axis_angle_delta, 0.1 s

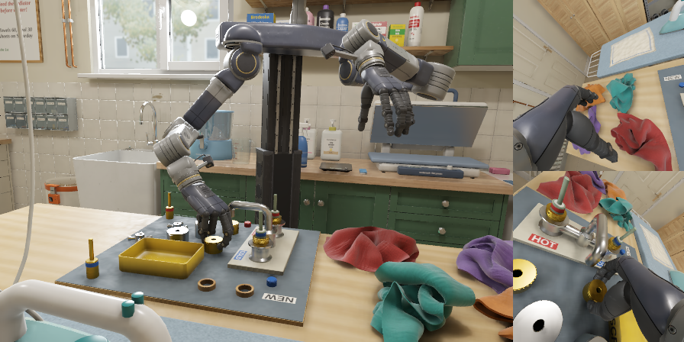R 440 -361 36, 0 1 -100, 75 66 0, 37, tips 15 22 124, 23 74 125, 6 74 125, -10 43 56, -22 42 51. L 546 -17 310, 0 0 -100, -100 0 0, 96, tips 15 12 123, 21 -106 124, 4 -106 125, -13 -107 122, -28 -104 102. Base. Camera 1223 -492 352, -94 28 -18, 28 96 3

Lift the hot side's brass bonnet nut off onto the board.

right position: 0.0 0.0 -0.3; rotation: -0.73 -0.68 0.04 0.1; gripper: 3.6; thumb: 0.0 -0.1 0.0; index: 0.0 0.1 0.0; middle: 0.0 0.1 0.0; ring: 0.0 0.0 0.0; little: 0.1 -0.1 0.1
left position: 0.0 0.0 0.0
base: 0.0 0.0 0.0
